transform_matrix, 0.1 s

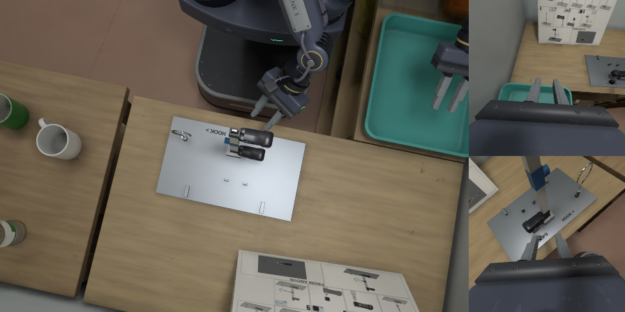R 433 64 108, 54 -34 -77, -59 -81 -6, 36. L 353 432 236, 77 0 -64, 0 -100 -1, 24. Base. Camera 658 45 1104, -12 -3 -99, -21 98 0
right matrix: 0.604 -0.590 0.536 0.433 -0.489 -0.805 -0.336 0.064 0.630 -0.059 -0.775 0.108; gripper: 0.036
left matrix: 0.642 -0.005 0.766 0.353 -0.007 -1.000 0.000 0.432 0.766 -0.005 -0.642 0.236; gripper: 0.024
base: 0.000 0.000 0.000

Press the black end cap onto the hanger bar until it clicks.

right matrix: 0.594 -0.516 0.617 0.450 -0.368 -0.856 -0.362 0.086 0.715 -0.012 -0.699 0.083
left matrix: 0.642 -0.006 0.766 0.353 -0.007 -1.000 -0.001 0.432 0.766 -0.005 -0.642 0.236
